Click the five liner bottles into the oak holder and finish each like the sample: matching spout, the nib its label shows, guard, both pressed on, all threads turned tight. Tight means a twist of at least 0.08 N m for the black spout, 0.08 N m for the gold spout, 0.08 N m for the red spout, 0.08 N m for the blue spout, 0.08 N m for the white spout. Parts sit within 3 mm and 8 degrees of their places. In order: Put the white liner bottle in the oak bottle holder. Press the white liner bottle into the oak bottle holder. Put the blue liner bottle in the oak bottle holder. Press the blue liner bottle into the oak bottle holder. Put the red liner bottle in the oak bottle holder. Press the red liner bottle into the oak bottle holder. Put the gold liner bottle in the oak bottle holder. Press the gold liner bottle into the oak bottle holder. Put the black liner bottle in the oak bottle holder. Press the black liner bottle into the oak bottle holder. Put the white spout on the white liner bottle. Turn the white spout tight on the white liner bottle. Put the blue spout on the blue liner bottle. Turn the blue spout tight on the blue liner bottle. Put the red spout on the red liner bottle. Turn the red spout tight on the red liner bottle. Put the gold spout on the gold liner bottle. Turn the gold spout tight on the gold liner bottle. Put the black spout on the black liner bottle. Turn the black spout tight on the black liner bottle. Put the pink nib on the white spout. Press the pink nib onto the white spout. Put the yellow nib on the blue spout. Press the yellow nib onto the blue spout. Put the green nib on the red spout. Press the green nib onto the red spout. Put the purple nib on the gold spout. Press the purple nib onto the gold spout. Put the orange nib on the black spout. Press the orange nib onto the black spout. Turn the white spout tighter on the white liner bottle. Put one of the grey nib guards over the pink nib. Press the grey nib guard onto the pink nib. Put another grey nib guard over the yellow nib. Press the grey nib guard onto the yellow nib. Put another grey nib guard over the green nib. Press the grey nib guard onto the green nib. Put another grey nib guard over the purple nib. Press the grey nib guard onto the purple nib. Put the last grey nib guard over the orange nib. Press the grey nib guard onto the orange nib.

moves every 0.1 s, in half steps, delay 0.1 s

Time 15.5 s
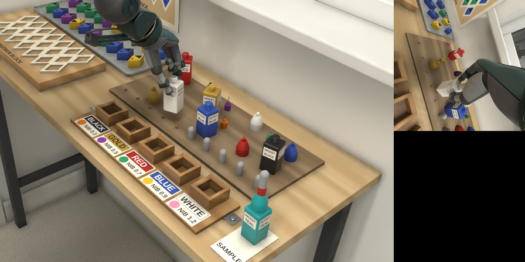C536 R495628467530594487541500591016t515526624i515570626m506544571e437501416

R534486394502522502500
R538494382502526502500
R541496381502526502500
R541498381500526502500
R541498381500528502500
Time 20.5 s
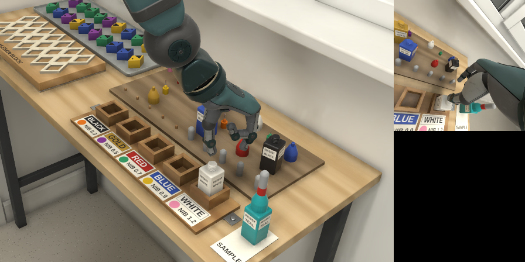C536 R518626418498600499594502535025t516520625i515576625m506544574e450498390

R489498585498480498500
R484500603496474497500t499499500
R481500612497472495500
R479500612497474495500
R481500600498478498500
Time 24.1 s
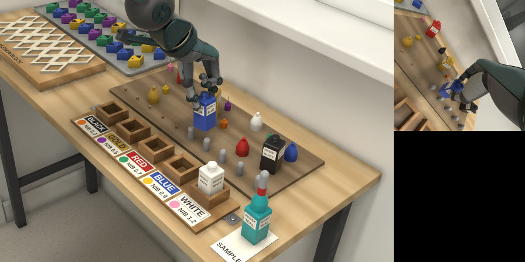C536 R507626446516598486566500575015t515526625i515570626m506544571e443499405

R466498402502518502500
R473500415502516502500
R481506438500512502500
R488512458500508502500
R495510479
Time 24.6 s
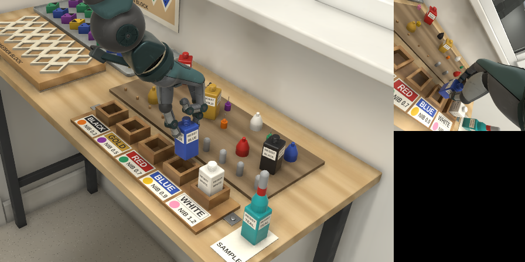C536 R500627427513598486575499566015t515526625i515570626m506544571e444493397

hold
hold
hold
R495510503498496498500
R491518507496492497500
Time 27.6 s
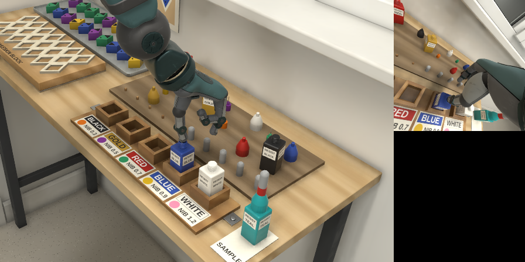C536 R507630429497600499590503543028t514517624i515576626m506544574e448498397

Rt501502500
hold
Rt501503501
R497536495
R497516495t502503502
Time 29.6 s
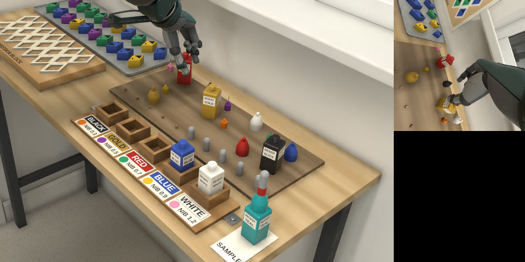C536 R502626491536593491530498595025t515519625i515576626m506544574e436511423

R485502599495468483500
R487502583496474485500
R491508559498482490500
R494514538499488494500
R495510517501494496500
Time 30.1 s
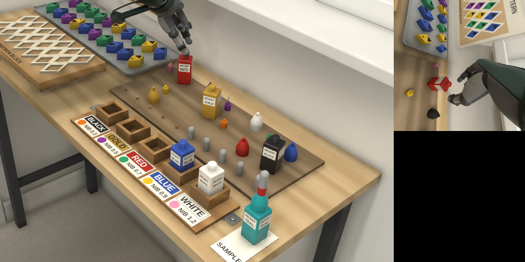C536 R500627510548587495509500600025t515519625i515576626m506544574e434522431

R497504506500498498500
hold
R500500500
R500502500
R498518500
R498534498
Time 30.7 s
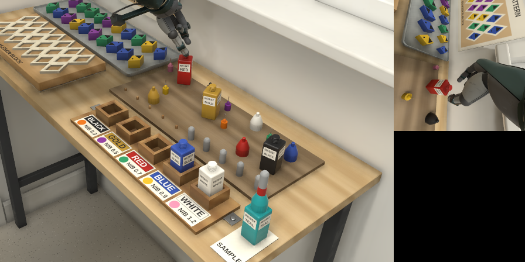C536 R499628511549587496508500600025t515519625i515576626m506544574e433524431

R500538498500502502500
R500534500t500506500i500494500
R500520500
R498510500t500507500i500494500
Rt500506500i500493500
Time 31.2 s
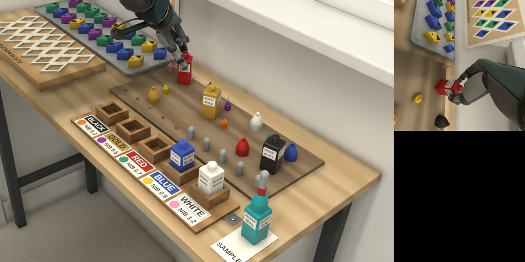C536 R499636511548588495509500600018t515524625i515571626m506544574e434530432

Rt500503500i500493500
Rt501503499i501496499
Rm500500498
R502500500502502502500m500500497
R504500501504516515500t500504499
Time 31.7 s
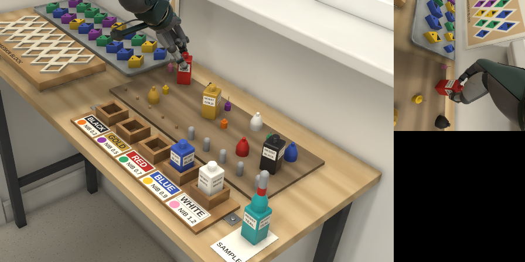C536 R499636511548588495509500600016t515525625i516569626m506544573e434530432

R506500501505532531500
R508500499510548542500
R508500499515558547500
R508500499520562543500
R507498495521556536500
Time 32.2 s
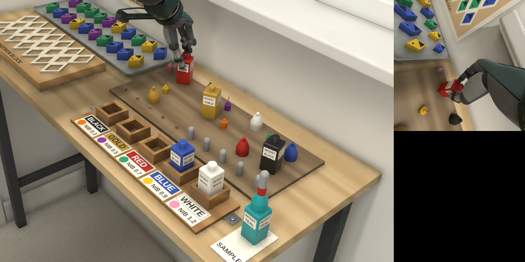C536 R499636511514599493546500589016t514526625i516569626m507544571e436534431

R504486488513534520500
R499472480505514507500
R493466452500504500500
R488470421498502498500
R484478396498504498500
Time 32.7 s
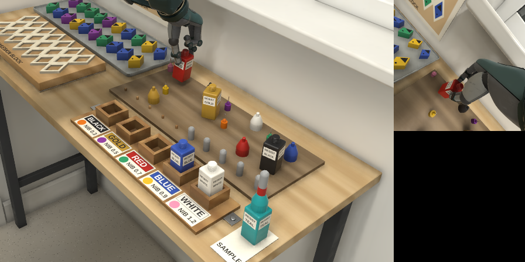C536 R499631503501600499565500576016t515526625i516569626m507544571e437520427

R480484382496506497500
R479488375496506497500
R479490373496506497500t502503499i500497499m500500499
R481492374496508497500
R481492372496510497500
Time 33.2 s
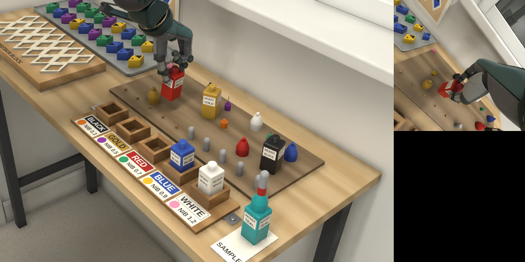C536 R493628472504600497569499572016t516525624i516569625m507544571e437501415

R481492376494510499500
R483494386494510499500
R488502409496508499500
R494508434498506498500
R498508463498504500500
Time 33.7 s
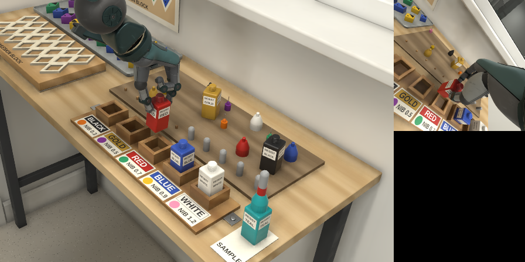C536 R488627444506600494575500566016t516525624i515569625m507544570e439493405

hold
hold
hold
Rt499503500
R502500498
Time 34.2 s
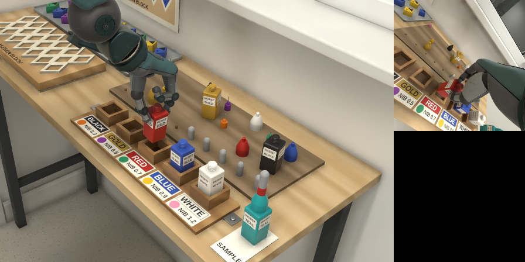C536 R488628441505600494576500565016t516525624i515569625m507544570e439493404

R505508495498498498500
R507516491497496495500
R505518493
R500516498
R496516501
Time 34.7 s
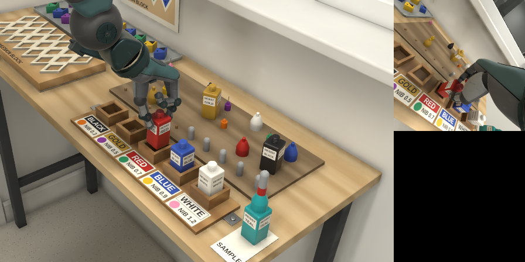C536 R489631439507599492575500567016t515525625i515569625m507544570e441496405

R495520505500498500500
R495520505
R497516506i500498500
R497512504t500501500i500499500
Rt500499500i500501500
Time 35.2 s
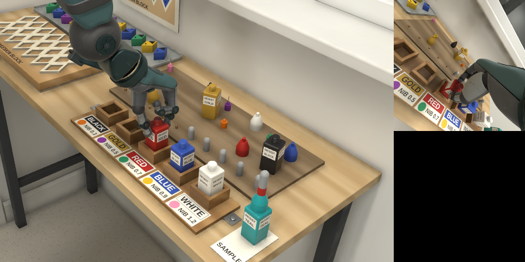C536 R488635440507599492574500567016t516525625i515569625m507544570e443499407

R500502500t500496500i500503500
Rt500495500i500505500
Rt500494500i500505500m500500502
Ri500503500m500500503
Rm500500503
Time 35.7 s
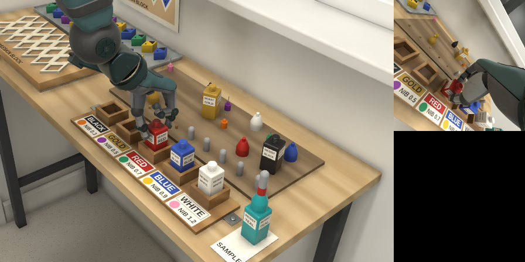C536 R488636440507599493574499567025t515519625i515575625m507543571e443500407

R500496500
R504478503502502502500m500500501
R509460505504506503500
R519460511505512507500
R526470514507516509500
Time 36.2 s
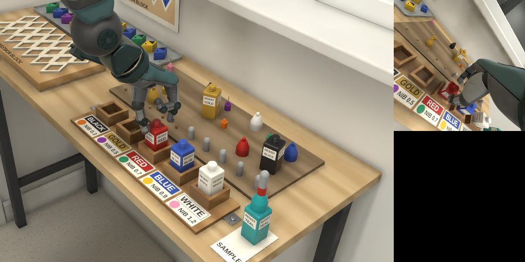C536 R489630441506600494576499565026t515518625i515575625m507543574e440495405

R528486516509518509500
R522500514507514507500
R511514506503508505500
R504524501
R498530500
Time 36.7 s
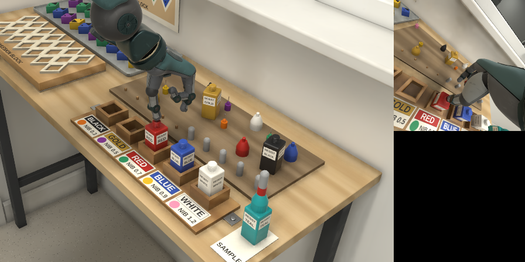C536 R494629445499600499583501555027t515517625i515575625m507543574e442497405

R496542497t500502500
R496542497t500502500
Rt501503500
hold
Rt502503501
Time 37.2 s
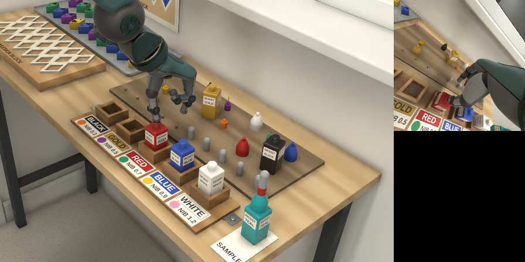C536 R494630445497600498583504555027t514517623i515575625m507543574e442497406

R497536495
R497528495t502503502
R499516496
R499502496t503502502
R500492498
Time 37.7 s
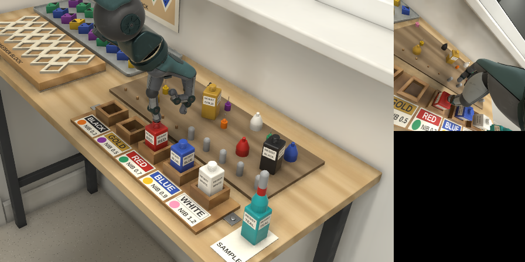C536 R494629444497600498583504555025t515519625i515575625m507543574e441497405

R502490500
R502496500t500499500
R502512500t499499499
R500526500t499498499
R498534498t499499499
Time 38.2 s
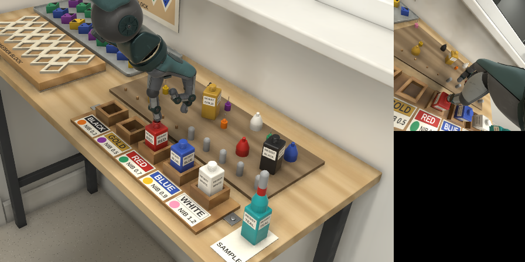C536 R494629445499600499583502556026t516518625i515575625m507543574e442497405

R495548495
R495550495
R497548495
hold
Rt500500503
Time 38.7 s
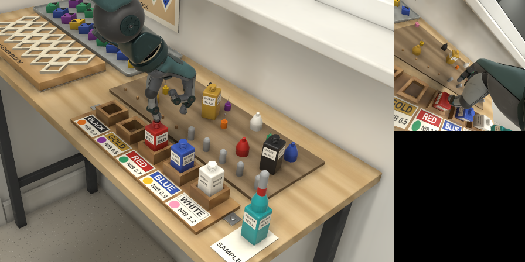C536 R494630445497600498583504555026t514518622i515575625m507543574e442498406

R497542493
R497520493
R499498496t501499502
R506484503501496492500t501497502
R510474512500490490500t501497501
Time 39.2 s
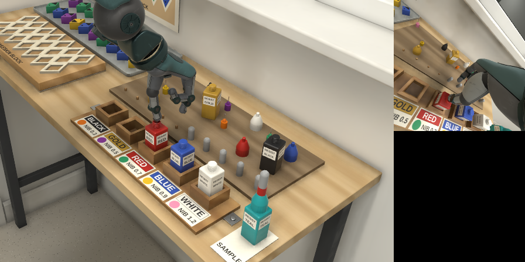C536 R494628445498600498583503556026t515519625i515575625m507543574e441496405

R518478529496482487500t500499499
R526492544492474487500t500500499
R535500560489466482500
R543502573485460478500
R546500580484458475500
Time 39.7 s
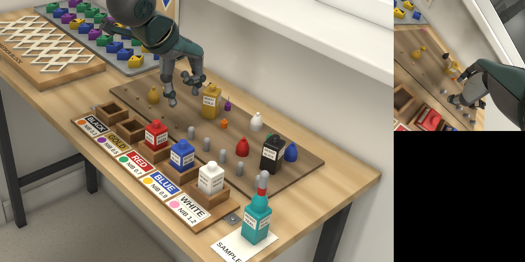C536 R503626458514599490565498576026t515518625i515575625m507543574e441500410

R544500580484458475500
R540502571485464478500
R533504560489470480500
R522508542492478485500
R512514526495486491500
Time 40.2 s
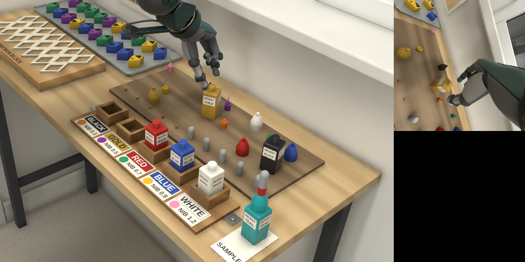C536 R513626474536592485539500592026t515518625i515575625m507543574e442510416

R506512513499494496500
R501504504
hold
R498500500500500500500
R500504500
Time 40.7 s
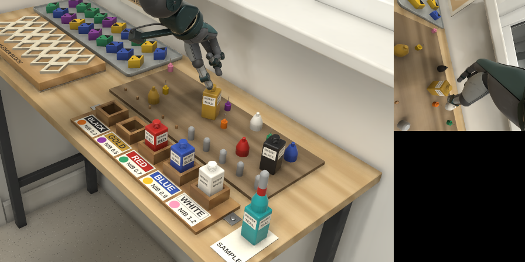C536 R514628476538591485536500593026t515518625i515575625m507543574e443512417

R498518500500498500500
R496534499498498498500
R498540500
R500536500500498498500t500506500i500495500
R498522500500498498500
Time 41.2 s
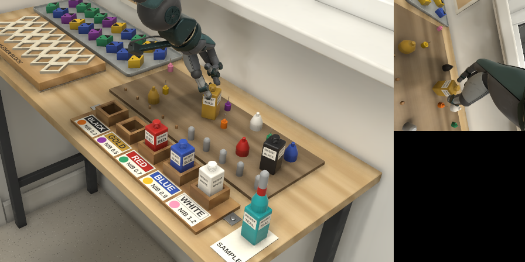C536 R514635476539591485535500594025t515519625i515574625m507543574e444518419

R498510500t500506500i500495500
R500502500t500506500i500495500
Rt500506500i500495500
Rt500502500i500499500
Rt500503499i500497499m500500499
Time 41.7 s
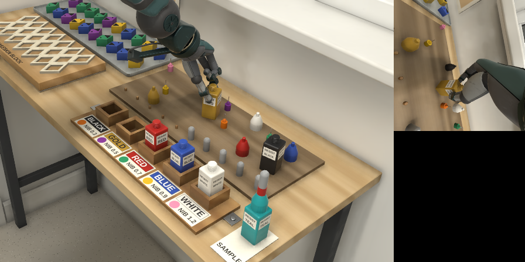C536 R514636476540591486534500594016t515525625i515570626m507543574e444519419

R500500500500502502500m500500498
R502500500504512511500t500505499i500494499
R506500499511526522500m500500498
R506500499516538529500
R507500497519548533500
R507500495523554534500
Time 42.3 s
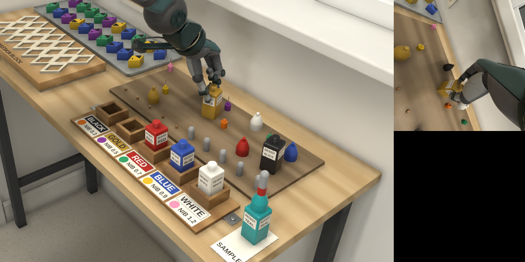C536 R514637476521597488554499584015t515525625i515568626m507544571e446520418

R507502495526554530500
R505502495527552524500
R501500494526544518500
R489492490515526510500
R472482484504506503500
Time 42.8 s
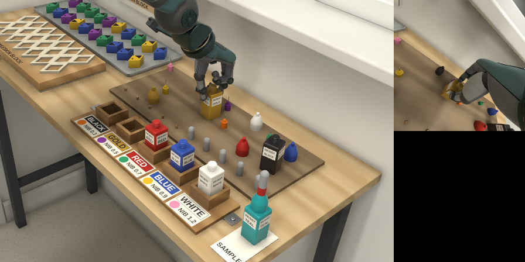C536 R514637475496600507585500553015t514525625i515569626m507544571e447519416

R446474471498494498500
R422474458496490497500
R405474449494488497500
R397474446494486497500
R397476448494486497500
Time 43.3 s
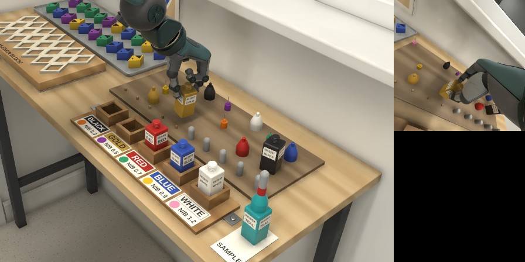C536 R496630465497600505582499558016t515525625i515568626m507544571e439501413

R404480453494488497500
R425490462496490499500
R449502476496492499500
R474506488
hold
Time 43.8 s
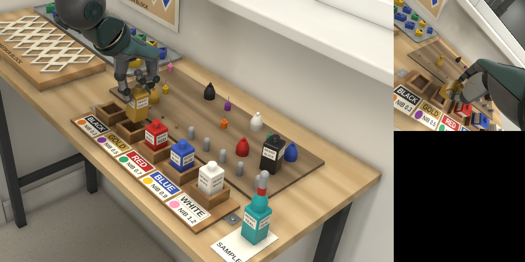C536 R476628455499600502576499565016t515525625i515568626m507544571e433493411

hold
hold
R500506498498496498500
R503514494497494495500
R503518494499496496500
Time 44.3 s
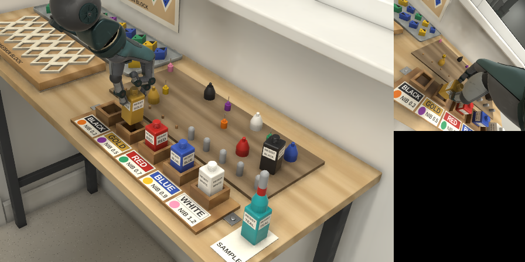C536 R476629454500600501575499566016t515525625i515568626m507544571e434494412

R500518498
R497518504500498500500
R495518507
R493518505500498500500
R495516503t500504499i501497499
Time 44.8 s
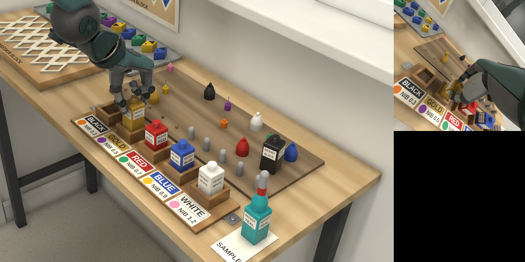C536 R475634455501600500573499568016t515525625i515569626m507544571e436498414

R498512502t500501500i500499500
Rt500499500i500501500
R500502502t500497500i500503500
Rt500495500i500505500
R500500500t500493500i500507500m500500502
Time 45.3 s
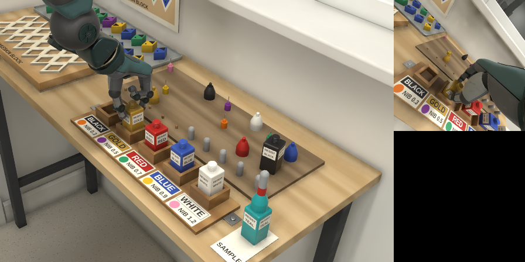C536 R475636455501600500573499568019t515523625i515571626m507544571e436500415

Ri500504500
Rt500498500m500500502
R500496500m500500502
R505476505i500499500
R513458510500500502500
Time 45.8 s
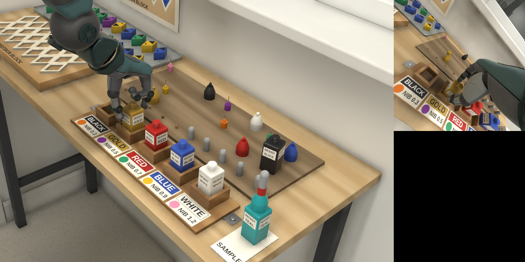C536 R475635455501600500573499568026t515518625i515576626m507543574e436498414

R525462520497502504500
R532478527497502506500
R523502520
R507520505
R498530498
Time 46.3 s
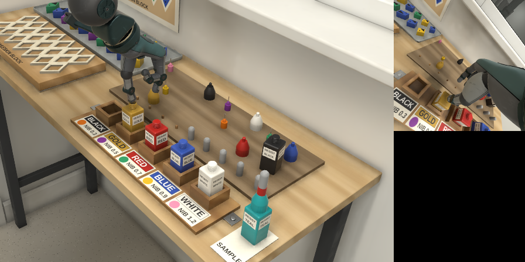C536 R481629460499600499574502567027t515517625i515575626m507543574e435496413

R497542495t500501499
R497542495
Rt501502500
Rt501502501
R499538496503500496500
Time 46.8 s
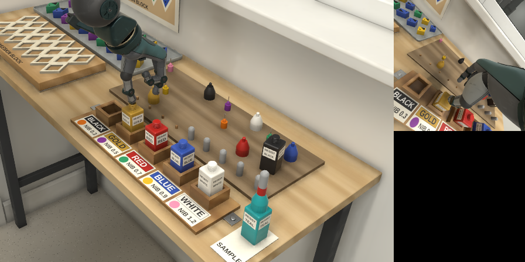C536 R480630460497600498574504567027t514517623i515575626m507543574e435497414

R499534496t502502502
R499514494
R501492494
R509480493503500492500
R520472489501498492500
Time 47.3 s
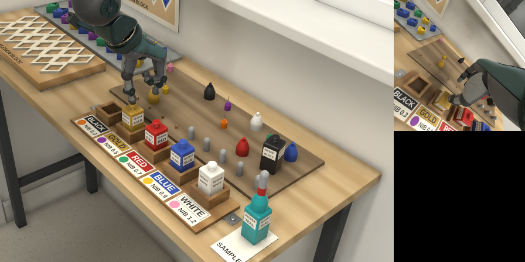C536 R481629460498600498574503567025t516519625i515575626m507543574e434495412

R539482482498496490500t499499500
R559494475496494487500
R576502469492494485500
R587500461490492484500
R593500458489490482500
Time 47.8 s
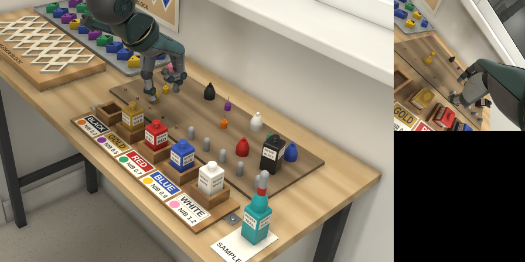C536 R498626452510599492570498571026t515519625i515575626m507543574e440497408

R595500458487490482500
R597500458487490482500
R595502458485490481500
R595502458485488481500
R593500460484490483500
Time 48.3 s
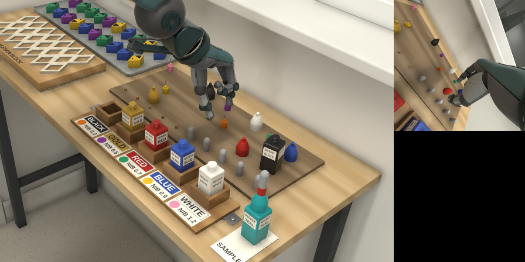C536 R521626442525595482563497577026t515518625i515575626m507543574e449504402

R585500462486490486500
R572502467488492486500
R550508477491494491500
R530514486495496493500
R513512494
